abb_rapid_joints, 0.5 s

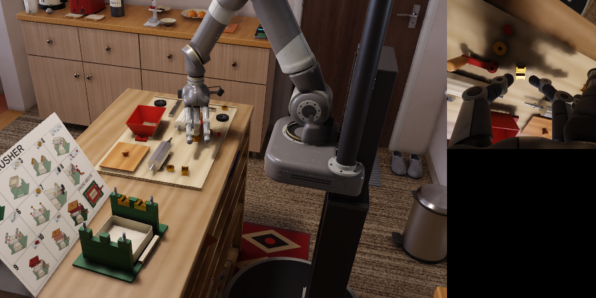R joints 0 25 -24 123 8 45 -162, 465 -145 63, -2 6 -100, -37 93 6, 30, tips 0 -28 176, 30 124 157, 0 25 178, -30 122 159. Torso joints 798. Base. Camera 37 1229 877, 19 -82 -53, -97 -25 4
MoveAbsJ [0.5,24.5,-23.6,122.7,7.9,44.9,-161.8], vmax, fine, tool0;
g_MoveTo 30.2;
Set_thumb [0.0,-28.1,175.7];
Set_index [30.3,124.5,156.7];
Set_middle [0.0,25.4,177.9];
Set_ring [-30.3,122.4,159.1];
Set_torso [798.0];
Set_base [0.0,0.0,0.0];

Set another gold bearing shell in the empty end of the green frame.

MoveAbsJ [4.0,25.9,-19.5,123.2,7.9,41.7,-160.3], vmax, fine, tool0;
g_MoveTo 30.5;
Set_thumb [0.0,-28.9,175.6];
Set_index [30.3,124.1,156.8];
Set_middle [0.0,26.2,177.9];
Set_ring [-30.3,125.9,155.6];
Set_base [0.2,0.0,0.0];
